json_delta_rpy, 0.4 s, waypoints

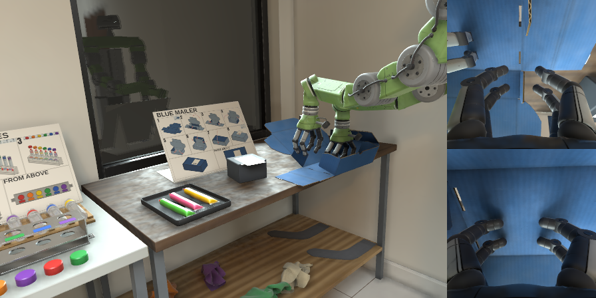R 572 -124 4, 3 0 -100, 7 100 0, 53, tips 18 -35 133, 18 34 133, -18 34 134, -18 -34 133. L 624 31 80, 11 -1 -99, 7 100 0, 44, tips 19 30 147, 18 -30 146, -18 -29 147, -18 29 147. Base. Camera -193 1085 426, 77 -59 -24, -62 -78 -7

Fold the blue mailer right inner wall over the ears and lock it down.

{"right": {"position": {"x": -6.0, "y": -1.0, "z": -20.6}, "rotation": {"roll": -0.2, "pitch": -0.3, "yaw": 0.0}, "grip": 0.41, "thumb": {"thumb_x": 0.0, "thumb_y": 2.0, "thumb_z": 2.0}, "index": {"index_x": 0.0, "index_y": 1.0, "index_z": 4.9}, "middle": {"middle_x": 0.0, "middle_y": 0.1, "middle_z": -0.1}, "ring": {"ring_x": 0.0, "ring_y": -0.5, "ring_z": 0.6}}, "left": {"position": {"x": 8.4, "y": 0.4, "z": 2.1}, "rotation": {"roll": 0.3, "pitch": 0.7, "yaw": 0.0}, "thumb": {"thumb_x": -0.1, "thumb_y": -0.1, "thumb_z": 0.0}, "index": {"index_x": 0.0, "index_y": -0.1, "index_z": -0.1}, "middle": {"middle_x": 0.0, "middle_y": -0.3, "middle_z": 0.1}, "ring": {"ring_x": 0.0, "ring_y": -0.4, "ring_z": 0.3}}, "base": {"forward": 0.2, "left": -0.1, "turn_left": 0.0}}
